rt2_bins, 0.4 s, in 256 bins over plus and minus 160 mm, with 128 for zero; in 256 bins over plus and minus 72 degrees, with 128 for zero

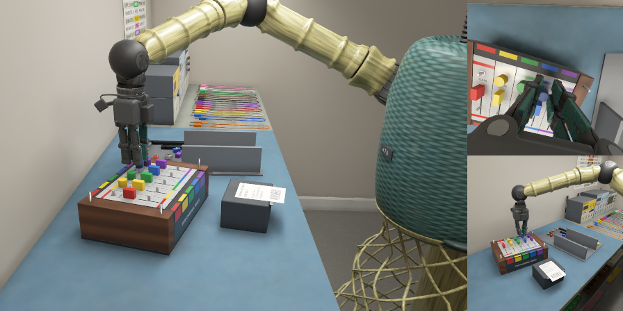R 841 -7 136, 0 0 -100, -34 -94 0, 18. Base. Camera 708 902 511, -11 -92 -38, -99 10 4

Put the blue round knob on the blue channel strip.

0 127 129 110 128 128 128 254 128 128 128
